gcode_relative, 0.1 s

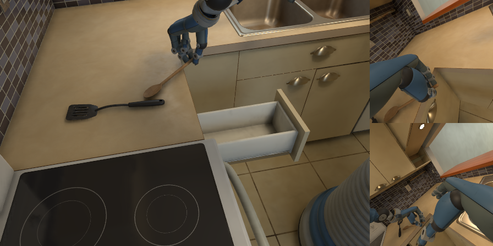R 731 -141 1150, 28 88 -38, 96 -24 15, 154, tips 26 -17 196, 37 167 199, 7 168 200, -22 168 194. L 911 138 944, 0 -2 -100, -100 9 0, 7, tips 27 -57 198, 42 -90 199, 11 -90 200, -19 -65 97. Camera 360 912 1535, 44 -55 -71, -82 -57 -5

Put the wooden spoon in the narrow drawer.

T1 G91 G1 X-0.4 Y-0.1 Z0.3
T2 G91 G1 X-0.1 Y0.1 Z9.5 A0.0 B0.0 C0.0 S0.0
